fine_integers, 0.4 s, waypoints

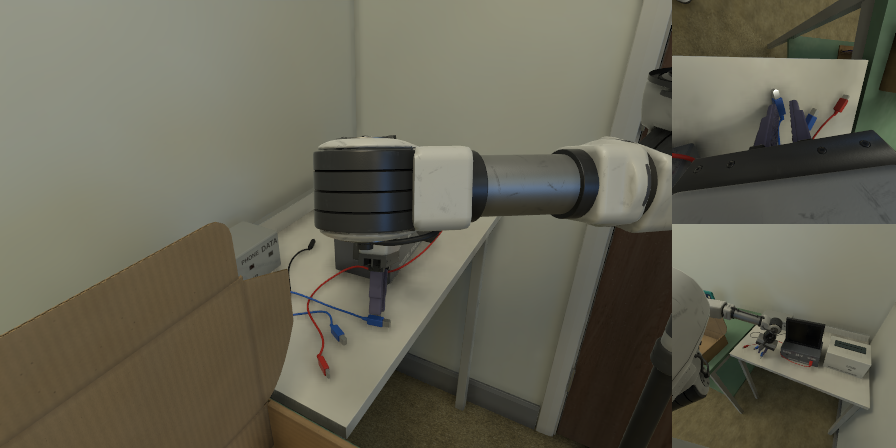R 600 -62 38, -5 44 -90, 2 90 44, 17. Base. Camera 456 534 520, 30 -83 -46, -95 -31 -4
60012,-6239,3770,-124,-30098,-6929,1680,0,0,0

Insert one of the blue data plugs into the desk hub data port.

60196,-7087,2166,-88,-29959,-6884,1680,6,0,3
